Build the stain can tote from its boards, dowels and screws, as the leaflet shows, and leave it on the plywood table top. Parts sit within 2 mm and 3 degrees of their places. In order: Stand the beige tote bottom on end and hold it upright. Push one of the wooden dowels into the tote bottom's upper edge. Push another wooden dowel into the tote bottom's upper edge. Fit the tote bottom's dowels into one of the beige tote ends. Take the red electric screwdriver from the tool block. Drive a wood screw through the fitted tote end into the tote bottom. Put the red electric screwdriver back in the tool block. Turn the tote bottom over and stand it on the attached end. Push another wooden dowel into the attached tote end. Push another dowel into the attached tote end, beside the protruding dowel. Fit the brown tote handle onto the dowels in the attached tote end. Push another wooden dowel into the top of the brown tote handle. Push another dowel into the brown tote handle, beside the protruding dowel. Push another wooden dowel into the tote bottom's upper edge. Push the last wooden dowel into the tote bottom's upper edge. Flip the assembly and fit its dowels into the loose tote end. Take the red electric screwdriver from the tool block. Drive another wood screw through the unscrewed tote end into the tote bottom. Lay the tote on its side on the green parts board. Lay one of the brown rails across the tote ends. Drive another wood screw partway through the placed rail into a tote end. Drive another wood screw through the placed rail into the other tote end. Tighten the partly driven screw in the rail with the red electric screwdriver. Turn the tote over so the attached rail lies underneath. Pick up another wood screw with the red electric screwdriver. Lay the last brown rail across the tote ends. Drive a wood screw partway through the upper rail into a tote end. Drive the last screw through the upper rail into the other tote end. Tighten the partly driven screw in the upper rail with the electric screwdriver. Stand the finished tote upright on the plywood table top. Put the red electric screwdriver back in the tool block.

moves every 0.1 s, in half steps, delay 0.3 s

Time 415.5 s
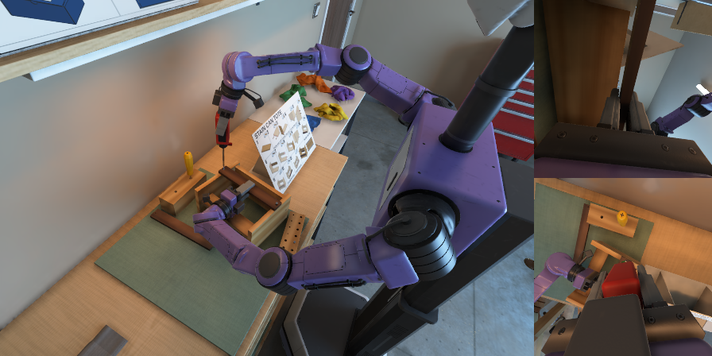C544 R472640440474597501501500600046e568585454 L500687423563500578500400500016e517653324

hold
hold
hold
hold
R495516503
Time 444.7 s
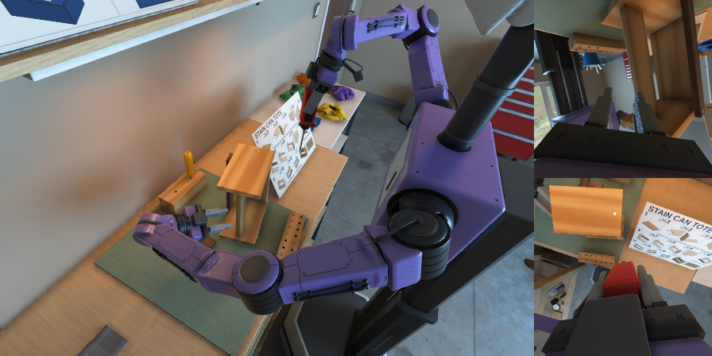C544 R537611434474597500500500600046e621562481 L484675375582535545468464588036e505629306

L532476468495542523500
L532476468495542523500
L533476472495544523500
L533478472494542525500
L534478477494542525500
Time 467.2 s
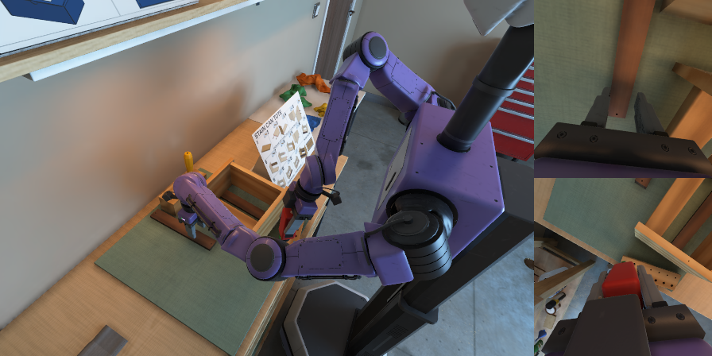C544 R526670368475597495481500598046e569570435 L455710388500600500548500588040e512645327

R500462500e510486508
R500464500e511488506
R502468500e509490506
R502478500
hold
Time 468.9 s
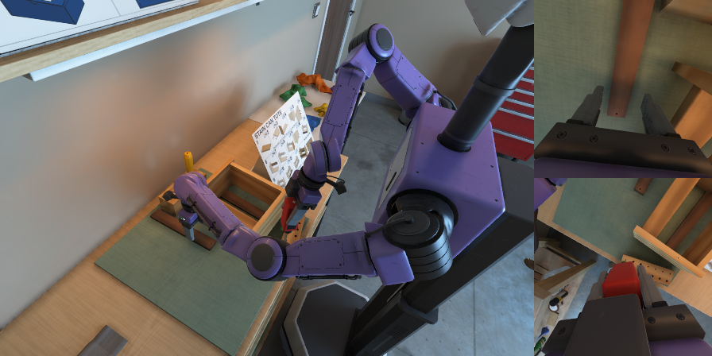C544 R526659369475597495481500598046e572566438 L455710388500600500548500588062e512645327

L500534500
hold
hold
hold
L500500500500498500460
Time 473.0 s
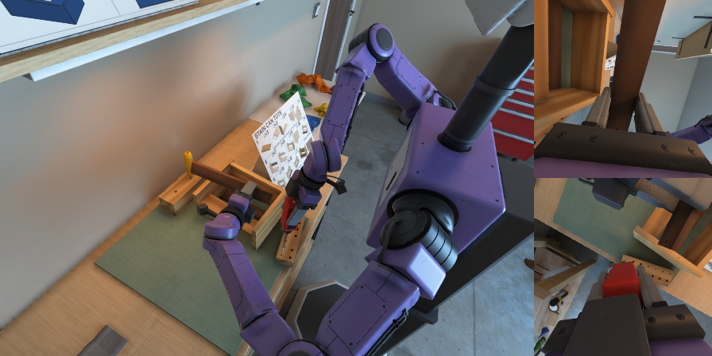C544 R526659369475597495481500598046e572566438 L500660394534520592516402515039e523634270

L523562562518528475500
L515580546511522480500
L509582526507512485500
L504558509
L504528501503502497500
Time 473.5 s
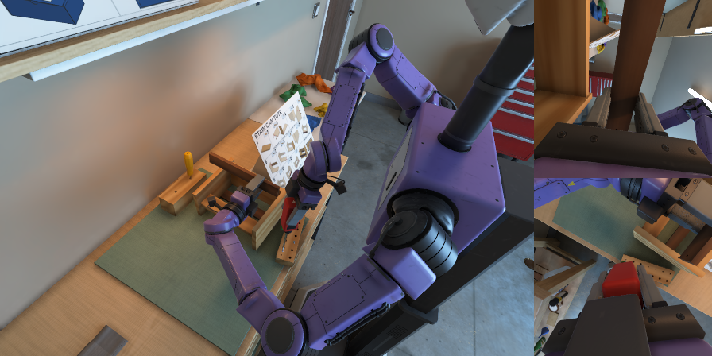C544 R526659369475597495481500598046e572566438 L507667407553495585499400494039e520649288

L502506498
hold
L500500500500500502500
hold
L502508500
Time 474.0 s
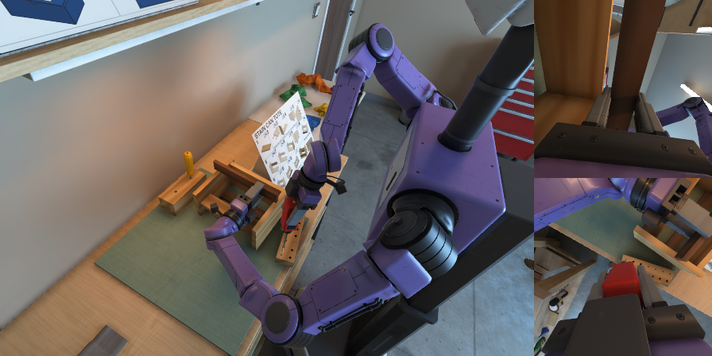C544 R526659368475597495481500598046e572566438 L508676409555490583494401492039e521654298

L504518499
L504526499
L504526499
L504518501
hold
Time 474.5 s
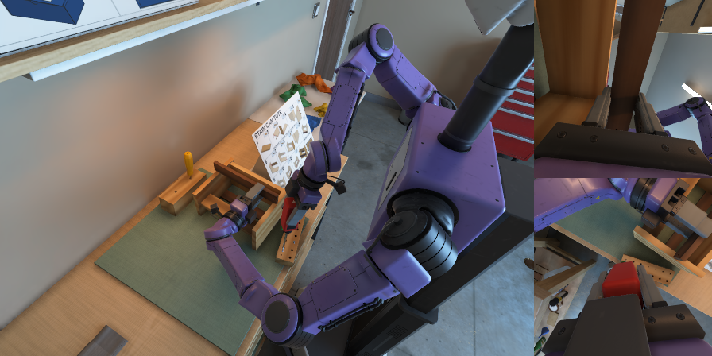C544 R526659369475597495481500598046e572566438 L508678409556490583495400492039e521655298

hold
hold
L502506498500500502517
hold
hold
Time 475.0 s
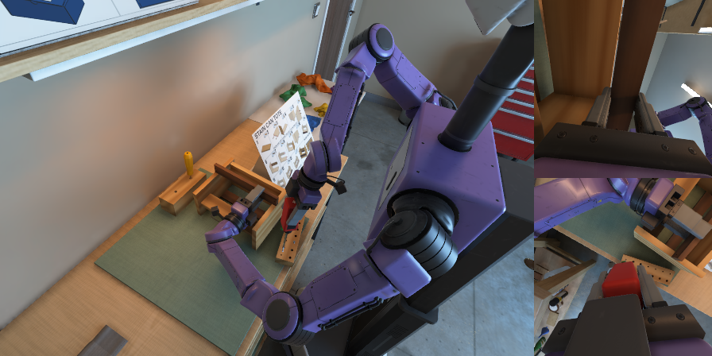C544 R526659369475597495481500598046e572566438 L508680409555489583494401491039e522656299

hold
L492500488
L478502469
L468504458493498505500
L469500463483498511500
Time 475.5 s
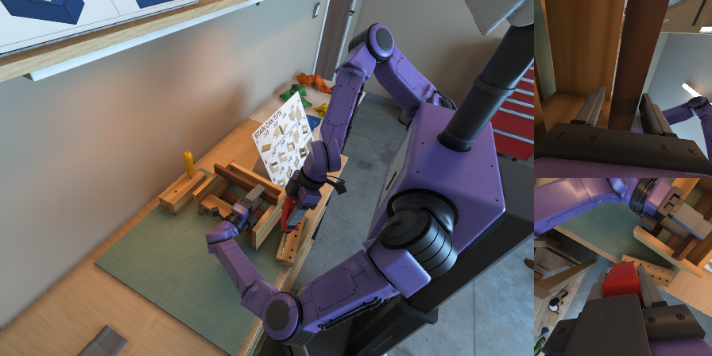C544 R526659369475597495481500598046e572566438 L509681409556490583495401491056e522656299

L476494478471500518500
L482488496464502523500
L484484507462502524500
L487482514462500524500
L488482516464500525500
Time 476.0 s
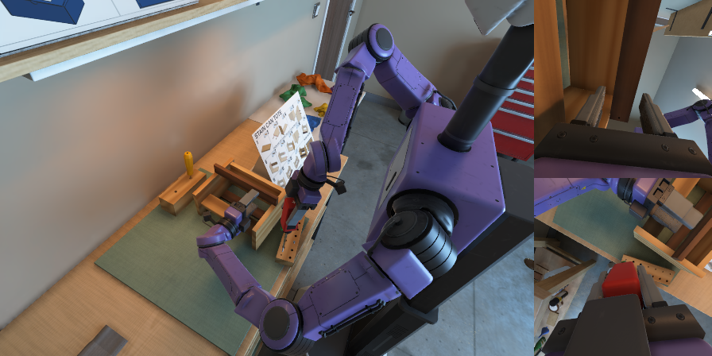C544 R526659368475597495481500598046e572566438 L503681403555503583502400502056e520652294

L488480516463500527500
L490480518463500527500
L490478518462500526500
L491480521462500526500
L489478520462500524500
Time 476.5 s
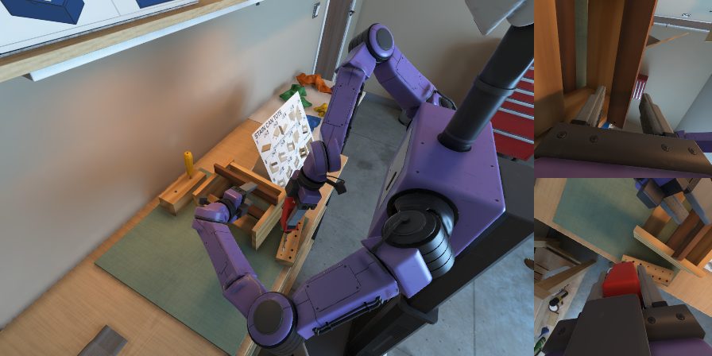C544 R526659369475597495481500598046e572566438 L500677405552536577520407530056e514641292

L490480518462500524500
L490480518462500524500
L492480519462500526500
L492480519463500527500
L492480519463500527500
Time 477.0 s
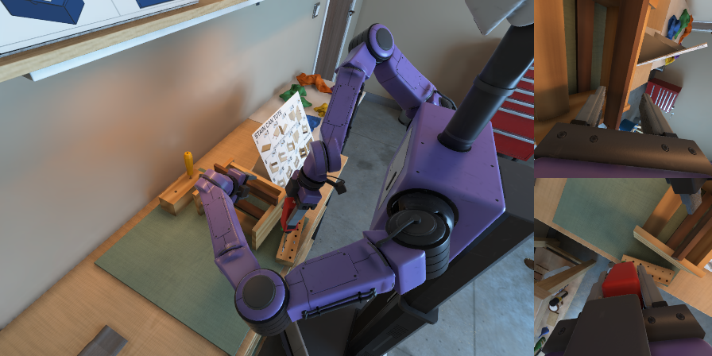C544 R526659369475597495481500598046e572566438 L498673410542565563536424554056e507630297

L492482519462500526500
L492484519462500526500
L492486517462500524500
L493492515462500524500
L493496513462500524500
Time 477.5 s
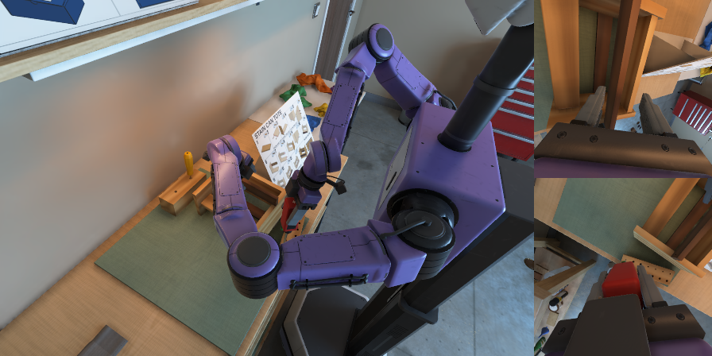C544 R526659369475597495481500598046e572566438 L496669414528587541548450572056e502618308

L495510511464500525500
L498524510471502522500
L499530506478502516500
L500520502
hold
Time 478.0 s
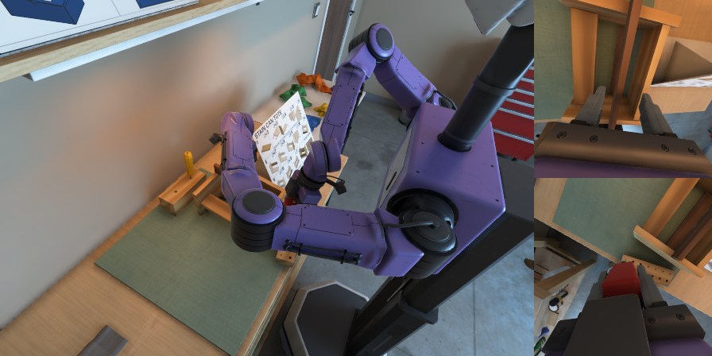C544 R526659369475597495481500598046e572566438 L494669417511598515554481582056e501607324

hold
hold
L502500500
hold
hold
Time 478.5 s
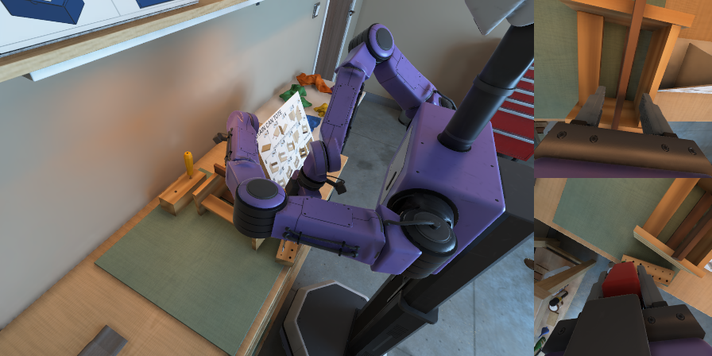C544 R526659369475597495481500598046e572566438 L494672417506600508556490583056e502605330

L502502500
hold
hold
hold
L502500502500500500486
hold
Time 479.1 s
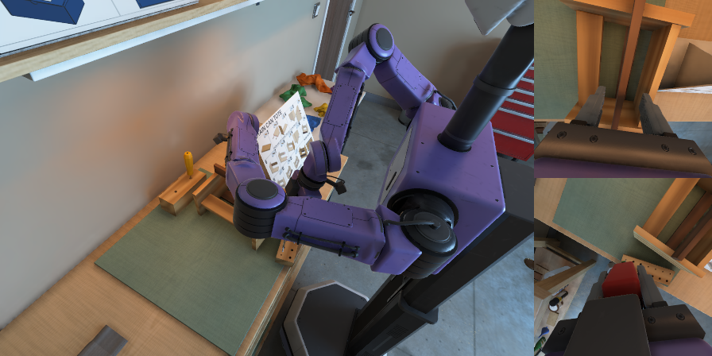C544 R526659369475597495481500598046e572566438 L494672417506599508556490583056e502606330

hold
hold
L500502498
L502522498e498518500
L502546500e502532500
L503562503
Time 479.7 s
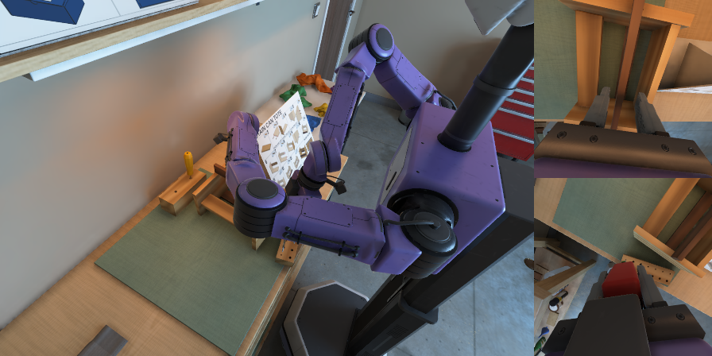C544 R526659369475597495481500598046e572566438 L494673417506599508556490583042e502606331

L503562505
L503544503
L502522500
hold
hold
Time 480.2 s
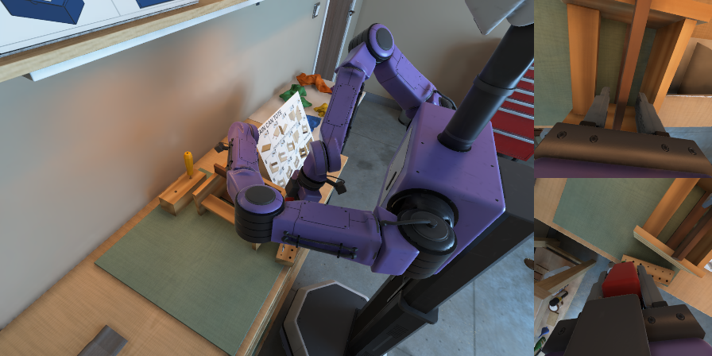C544 R526659369475597495481500598046e572566438 L495683418506600508556490583042e503611332

hold
hold
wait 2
L500498500
hold
hold
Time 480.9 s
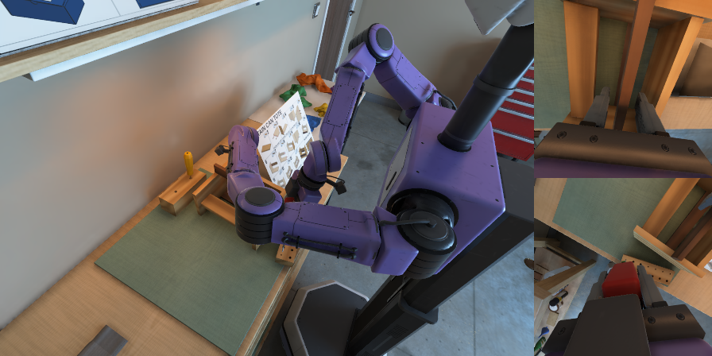C544 R526659369475597495481500598046e572566438 L495684418506599508556490583042e503613332

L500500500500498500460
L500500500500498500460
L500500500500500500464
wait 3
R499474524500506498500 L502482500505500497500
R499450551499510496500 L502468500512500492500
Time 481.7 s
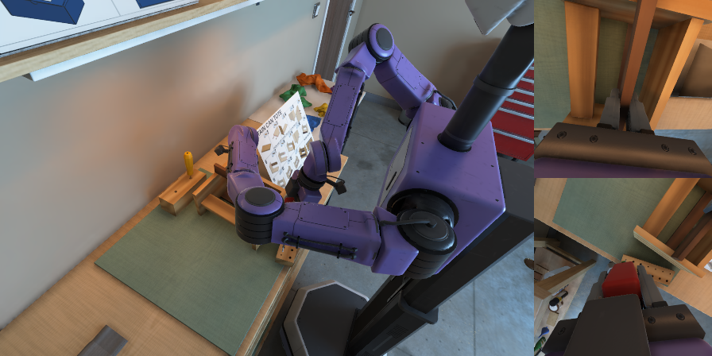C544 R526659369475597495481500598046e572566438 L495684418506599508555490583016e503613332

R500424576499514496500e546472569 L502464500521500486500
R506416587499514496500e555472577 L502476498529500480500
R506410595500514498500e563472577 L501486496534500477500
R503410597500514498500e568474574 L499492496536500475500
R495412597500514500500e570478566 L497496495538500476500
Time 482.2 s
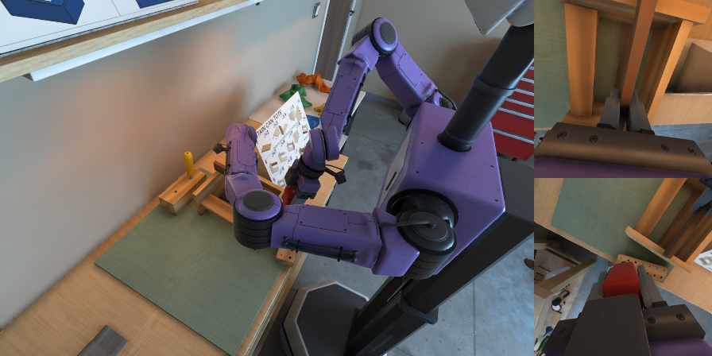C544 R526653375476597495485501599046e576563444 L495680418510599514555483582017e502612328

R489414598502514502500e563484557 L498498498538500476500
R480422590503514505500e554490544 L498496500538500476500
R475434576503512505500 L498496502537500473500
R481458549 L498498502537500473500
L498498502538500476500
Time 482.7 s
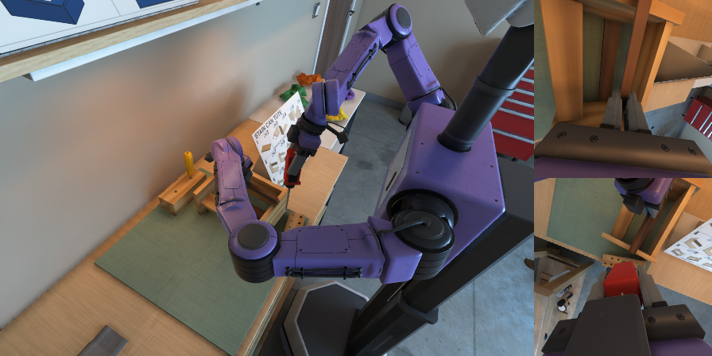C544 R525634396476597497496502600046e590558460 L494678417526588539549453573011e502621315

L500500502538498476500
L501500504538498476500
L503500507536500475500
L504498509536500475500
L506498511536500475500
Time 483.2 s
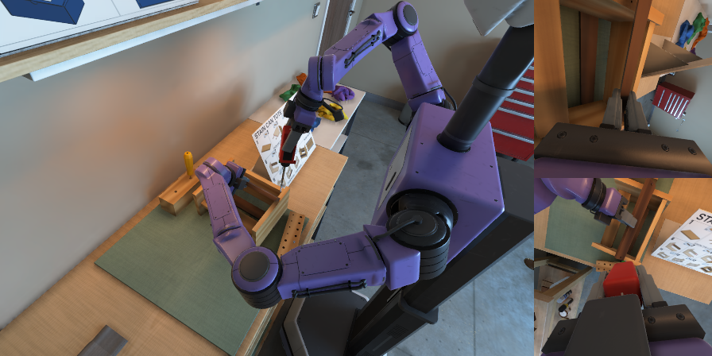C544 R522626406474597500501500600046e595558464 L494678418541568561538427556011e505631308

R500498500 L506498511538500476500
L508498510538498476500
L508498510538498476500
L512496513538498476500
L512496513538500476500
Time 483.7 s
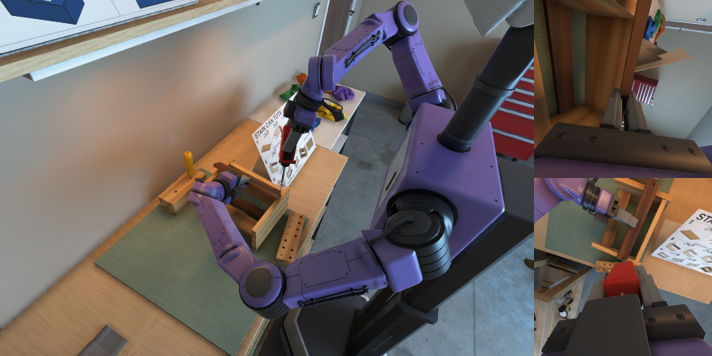C544 R522626406474597500501500600046e595558464 L495678420551540576522408533011e510641307

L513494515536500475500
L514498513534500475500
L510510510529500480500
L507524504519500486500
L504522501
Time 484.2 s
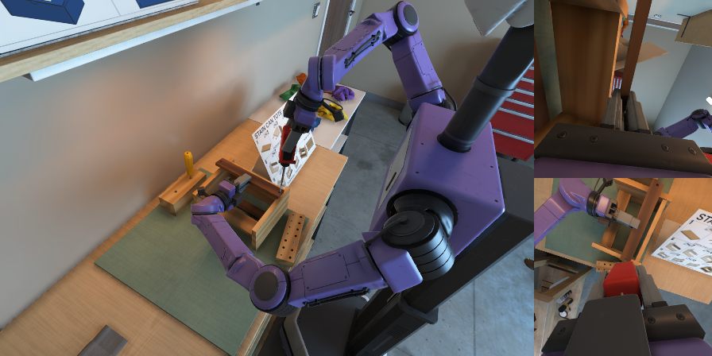C544 R522626406474597500501500600046e595558464 L497677422555507583504400506011e515651312

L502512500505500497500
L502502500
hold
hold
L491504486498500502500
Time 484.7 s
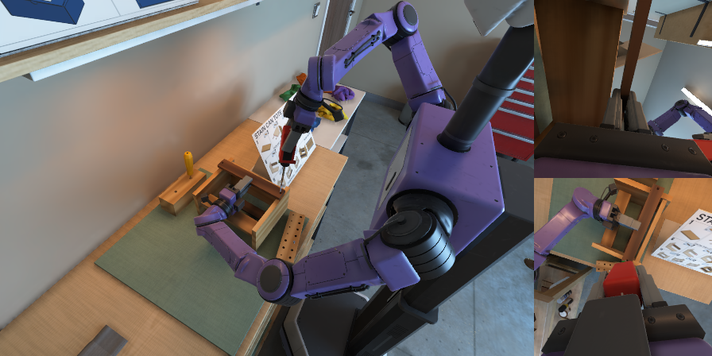C544 R522626406474597500501500600046e595558464 L498680423555490583494400492011e519656318

L484510472
L482516469
L489518477500500502500
L494514489
hold
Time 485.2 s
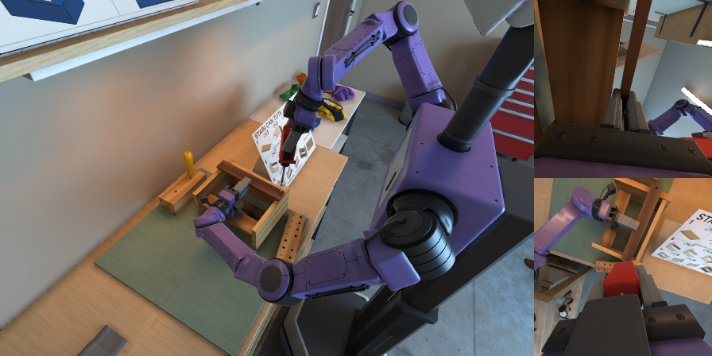C544 R522626406474597500501500600046e595558464 L497681422555491583495400492011e519655318

hold
hold
hold
L500500500500500500519
hold
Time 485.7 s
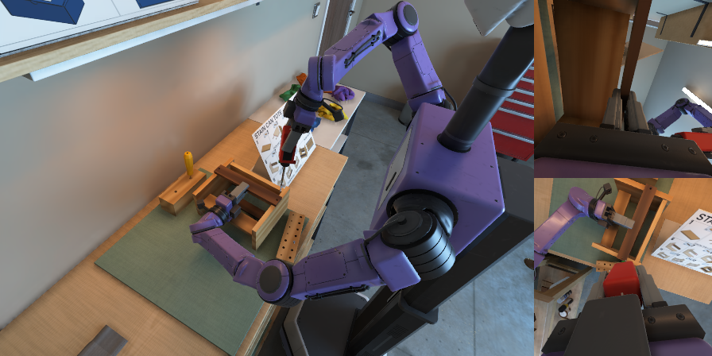C544 R522626406474597500501500600046e595558464 L495684419555491583495400493011e518655318

L502498502
hold
L508496510
L513498517
L517498524
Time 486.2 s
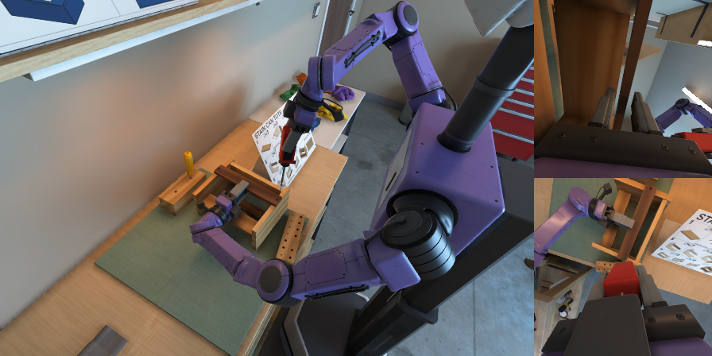C544 R522626406474597500501500600046e595558464 L495684419555491583495400493030e518655318

L517498524
L513498517
L507498508
hold
hold
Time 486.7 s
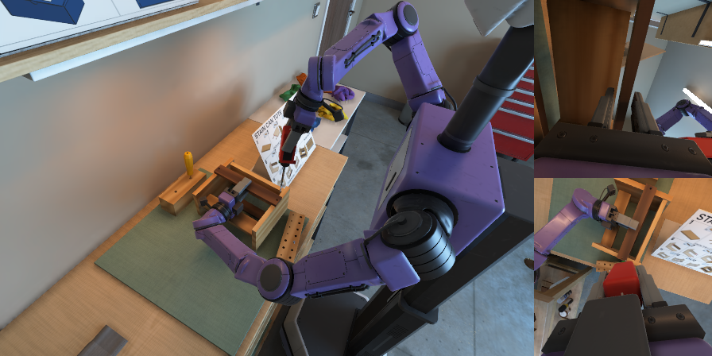C544 R522626406474597500501500600046e595558464 L497683422555491583495400493030e519656319

hold
L500500500500500500470
hold
hold
hold
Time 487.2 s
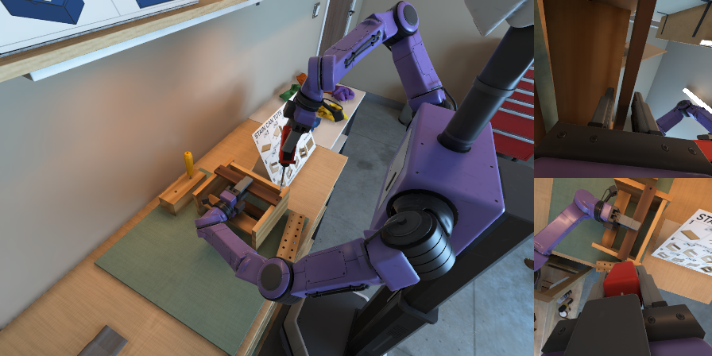C544 R522626406474597500501500600046e595558464 L498683423555491583495400493030e519656319

hold
hold
L503502503498500502500
L505506505495500503500
L507506508492500507500
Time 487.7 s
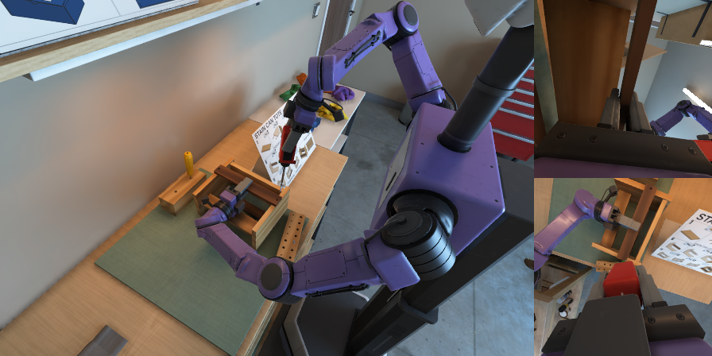C544 R522626406474597500501500600046e595558464 L498683423555491583495400492016e519656320

L508508510490500508500
L510508512490500508500
R500500500 L510508512490500508500
R500514500 L506508510492500507500
R500528500 L501510504
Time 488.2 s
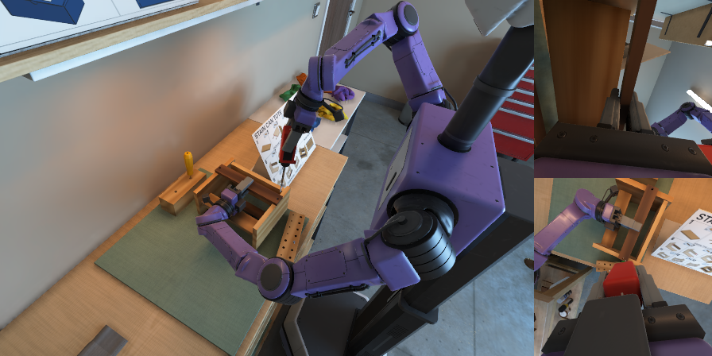C544 R522626406474597500501500600046e595558464 L499683425555495583497400496016e519655319

R502526500
R500514500
hold
hold
hold
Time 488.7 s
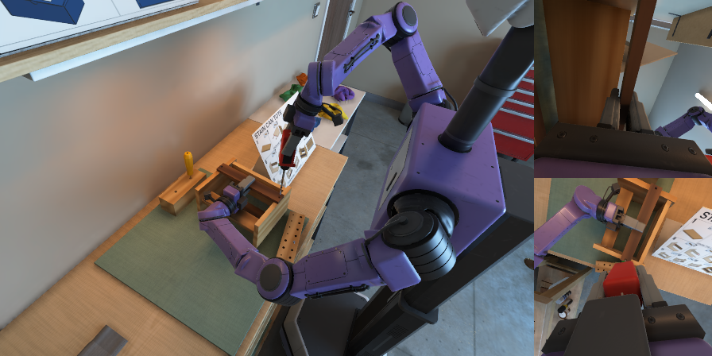C544 R522630406474597500501500600046e594559464 L500684426555501583501400500016e518655319

hold
hold
R497500503 L500508502
hold
hold
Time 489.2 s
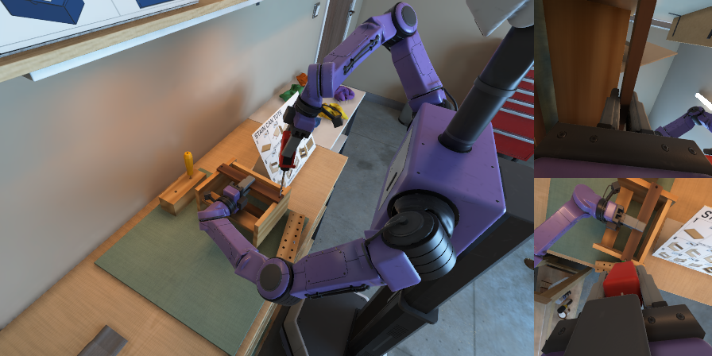C544 R522630406474597500501500600046e594559464 L500684426555501583501400500016e518655319

hold
hold
R498506502
R498512502
R498518502
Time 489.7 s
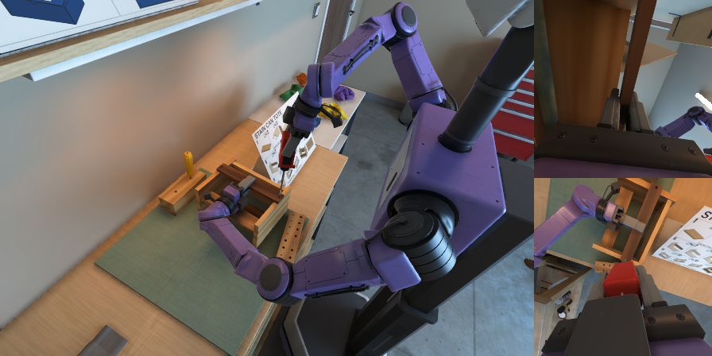C544 R522630406474597500501500600046e594559464 L500684426555501583501400501016e518655319

R500518500
R500518502
R500518502
R500518502
R500516502e493508505
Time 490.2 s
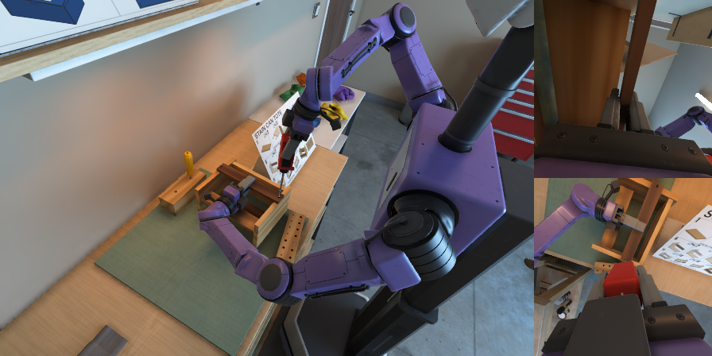C544 R522633406474597500501500600046e593559464 L500684426555501583501400501016e518655319

R498514502 L498510502
R498512502
R498514502
R497516503500500500500
R497518503
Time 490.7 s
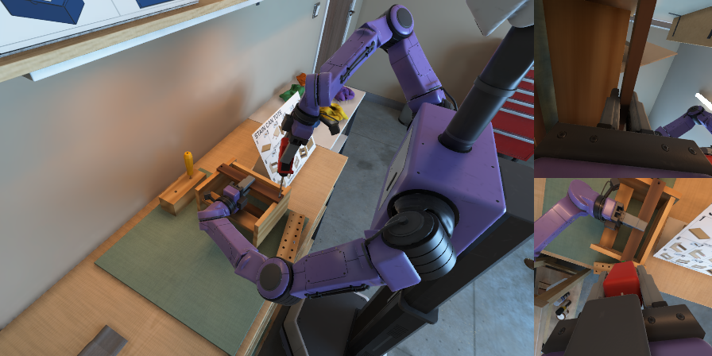C544 R522636406474597500501500600046e592560464 L500684426555501583501400501016e518655319

hold
R497518503
hold
R495518503
hold
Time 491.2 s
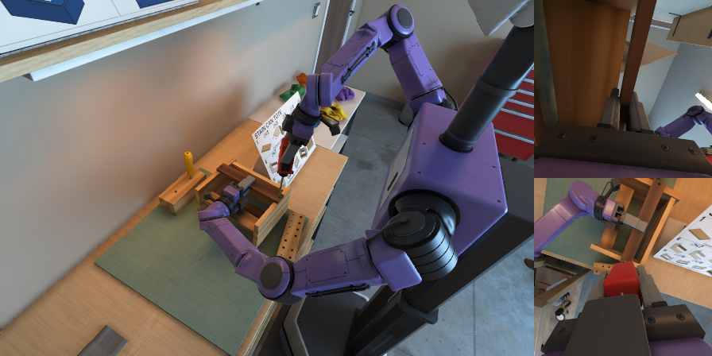C544 R522636406473596500500500600046e592560465 L500684426555501583501400501016e518654319

hold
R497516503
R497516503
hold
hold
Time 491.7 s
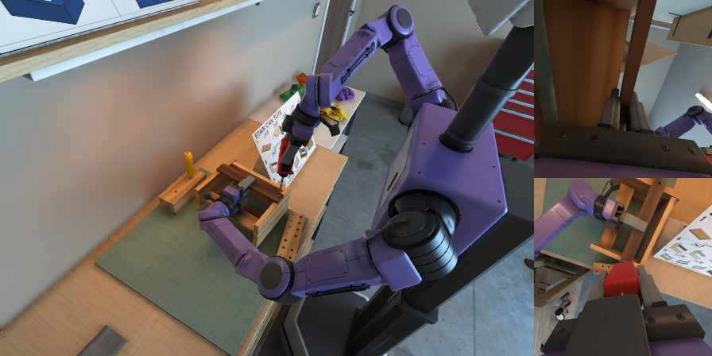C544 R522637406473596500500500600046e592561464 L500684426555501583501400501016e518655319

hold
R495518503 L498510502
R495524503
R495526503
R495528503 L497510503
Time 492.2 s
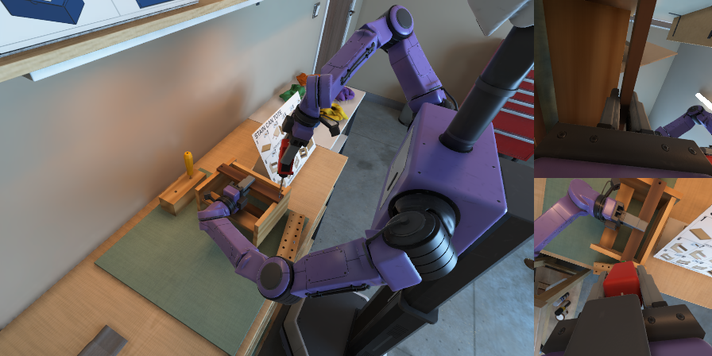C544 R522637406473596500500500600046e592561465 L500684426555501583501400501016e518655319

R495530505
hold
R495530505
hold
R495530505
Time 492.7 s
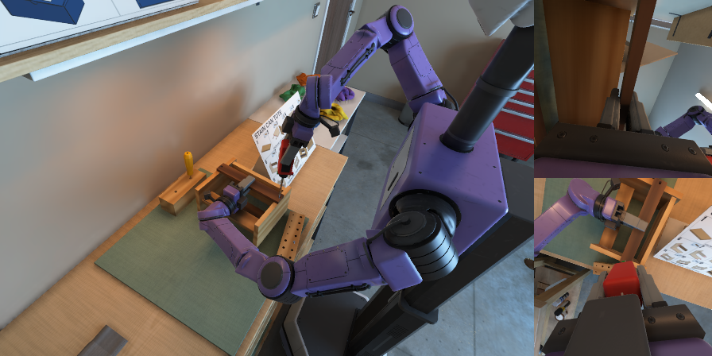C544 R522637406473596500500500600046e591561464 L500684426555501583501400501016e518654320

hold
R495530505
hold
R495530505
hold
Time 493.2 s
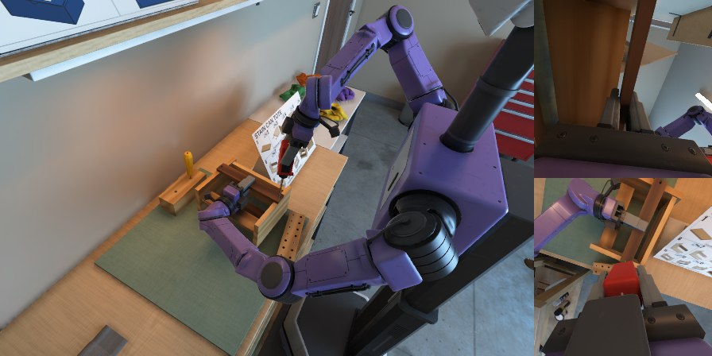C544 R522638406473596500500500600046e591561464 L500684426555501583501400501016e518654320

R495530503
hold
R495530503
R495530505
R495530505
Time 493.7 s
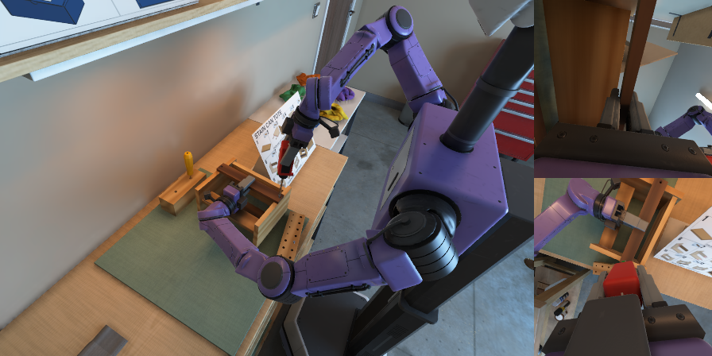C544 R522638406473596500500500600046e591561464 L500684426555501583501400501016e518654320

R495530505
hold
hold
R495522503 L498510502
R497514503
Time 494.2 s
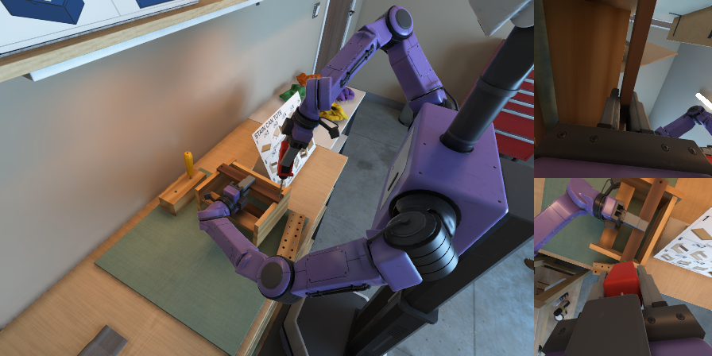C544 R522639406473596500500500600046e591561464 L500684426555501583501400501016e518654320

R497508503
R497504503 L500508502
hold
hold
hold
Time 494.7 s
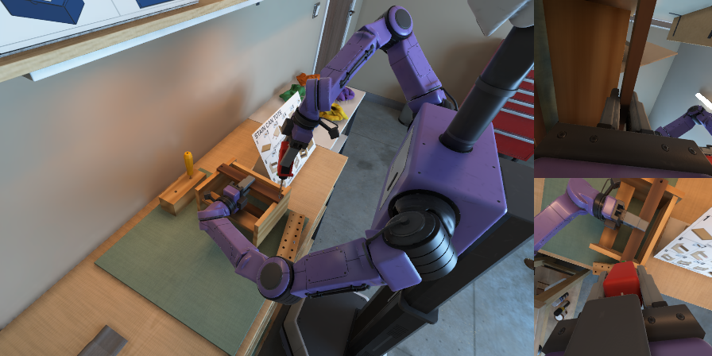C544 R522639406473596500500500600046e591561464 L500684426555501583501400501016e518655319

hold
R504490493500500500500e500498498
R510482482500498500500e501494494
R526500455500492500500e491494484
R542534427498486498500
R552564413500482498500
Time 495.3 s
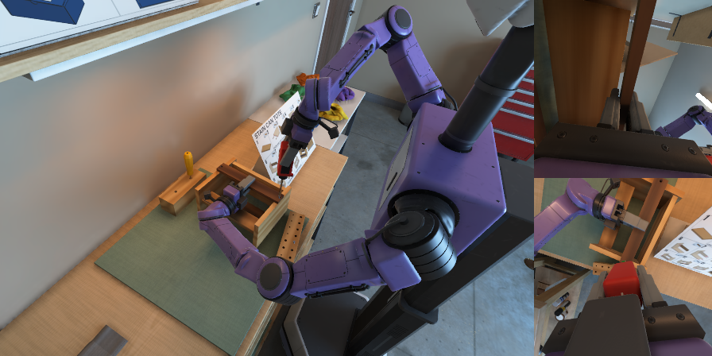C544 R522639406473596500500500600046e591561464 L500684427555501583501400501016e518655319

R553576409500480500500
R551584415498480500500e453512451
R549590427498480500500e449520450
R537590451498486500500e452528459
R520582474500490500500e460528467
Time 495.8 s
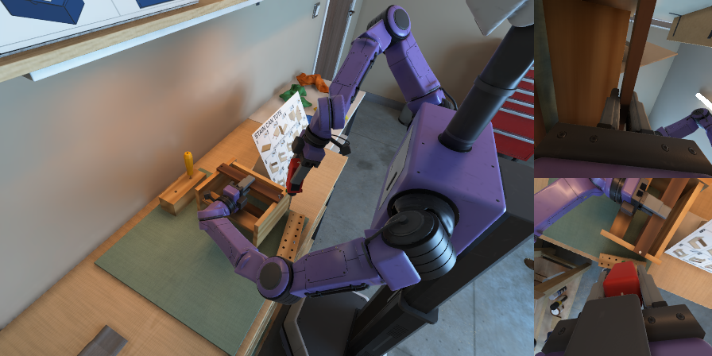C544 R530646392474596498491499600046e587560457 L500684427555501583501400501016e518655319

R508556492
hold
R500506502
hold
hold
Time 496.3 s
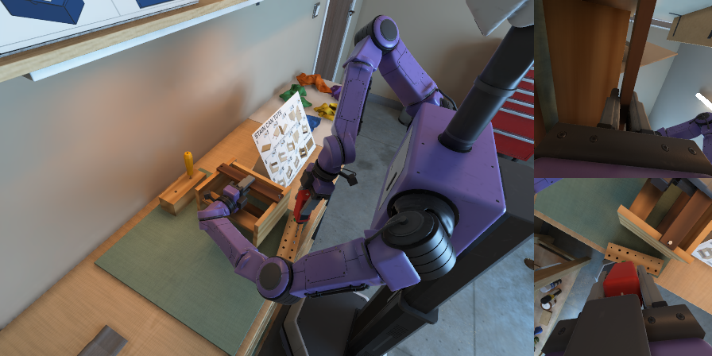C544 R538664381474596495481499598046e577564448 L500684427555501583501400501016e518655319

R498510500
R498518500
R498522500
R500518500
R500516500
